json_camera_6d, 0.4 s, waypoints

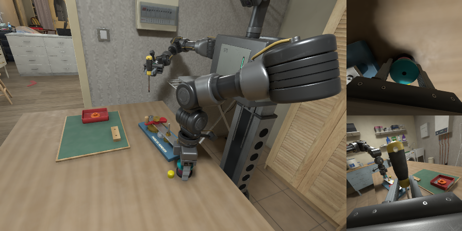R -133 -237 945, -15 49 -86, -99 -13 9, 26. L 38 191 603, -8 88 47, 4 48 -88, 60. Base. Camera 462, 8 -88 -47
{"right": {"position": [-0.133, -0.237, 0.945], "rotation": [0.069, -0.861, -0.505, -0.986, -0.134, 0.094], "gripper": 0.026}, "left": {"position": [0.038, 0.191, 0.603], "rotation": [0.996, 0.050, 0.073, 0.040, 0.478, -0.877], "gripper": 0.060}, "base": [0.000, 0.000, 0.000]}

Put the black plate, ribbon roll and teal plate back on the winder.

{"right": {"position": [-0.133, -0.237, 0.945], "rotation": [0.069, -0.861, -0.504, -0.986, -0.134, 0.094], "gripper": 0.000}, "left": {"position": [0.039, 0.181, 0.598], "rotation": [0.996, 0.051, 0.073, 0.040, 0.478, -0.877], "gripper": 0.049}, "base": [0.000, 0.000, 0.000]}
